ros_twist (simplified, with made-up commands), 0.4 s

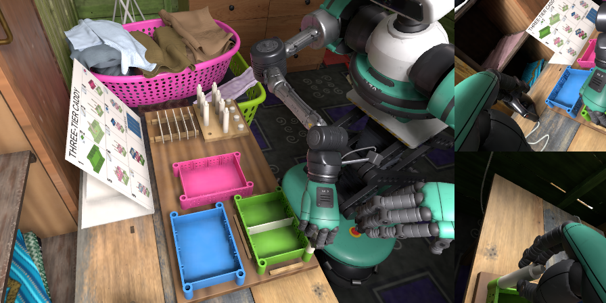R 506 242 137, 3 0 -100, 50 86 1, 10, tips 15 33 124, 24 59 125, 6 58 125, -10 43 56, -22 42 51. L 519 364 360, 17 -18 -97, -67 70 -25, 96, tips 15 12 123, 21 -106 124, 4 -106 125, -12 -107 122, -28 -104 102. Base. Camera 863 449 752, -34 -61 -72, -89 45 4

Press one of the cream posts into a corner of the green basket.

right_twist: {linear: {x: 0.001, y: 0.002, z: -0.033}, angular: {x: 0.00, y: 0.00, z: 0.00}}
right_gripper: {position: 0.000}
right_thumb: {thumb_x: -0.003, thumb_y: -0.009, thumb_z: 0.005}
right_index: {index_x: 0.001, index_y: 0.003, index_z: 0.003}
right_middle: {middle_x: 0.001, middle_y: 0.004, middle_z: 0.001}
right_ring: {ring_x: 0.000, ring_y: 0.000, ring_z: 0.000}
right_little: {little_x: -0.002, little_y: 0.002, little_z: -0.005}
left_twist: {linear: {x: 0.000, y: 0.000, z: 0.000}, angular: {x: 0.00, y: 0.00, z: 0.00}}
left_gripper: {position: 0.096}
left_thumb: {thumb_x: 0.000, thumb_y: 0.000, thumb_z: 0.000}
left_index: {index_x: 0.000, index_y: 0.000, index_z: 0.000}
left_middle: {middle_x: 0.000, middle_y: 0.000, middle_z: 0.000}
left_ring: {ring_x: 0.000, ring_y: 0.000, ring_z: 0.000}
left_little: {little_x: 0.000, little_y: 0.000, little_z: 0.000}
cmd_vel: {linear: {x: 0.000, y: 0.000}, angular: {z: 0.000}}
